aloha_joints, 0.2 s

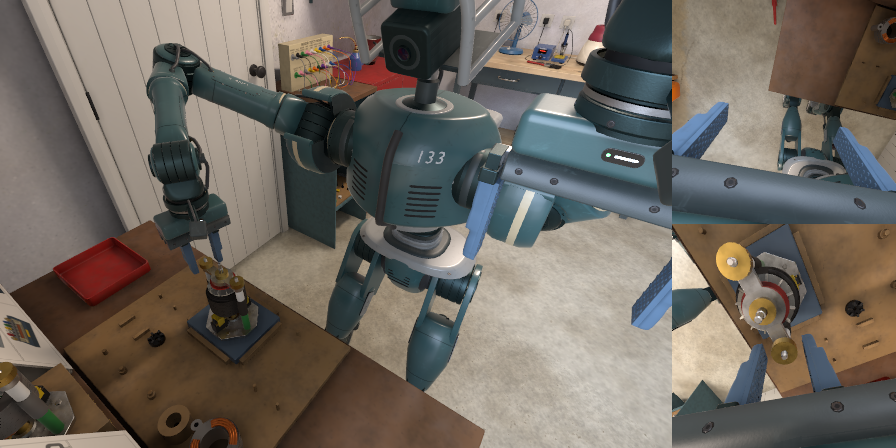R joints 132 57 -129 122 -72 77 159, 377 -247 174, 0 1 -100, 97 -23 0, 38. L joints 156 43 -123 89 -45 109 -140, 380 258 448, 0 0 -100, 0 -100 0, 110. Torso joints 377. Base. Camera 635 229 640, -65 -45 -61, -58 82 1
[2.728, 0.743, -2.139, 1.550, -0.788, 1.896, -2.445, 1.00, 2.296, 0.992, -2.251, 2.127, -1.264, 1.340, 2.767, 0.34, 0.377, 0.000, 0.000, 0.000]

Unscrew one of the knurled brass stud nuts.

[2.728, 0.743, -2.139, 1.550, -0.788, 1.896, -2.446, 1.00, 2.295, 0.992, -2.251, 2.123, -1.264, 1.340, 2.764, 0.11, 0.377, 0.000, 0.000, 0.000]
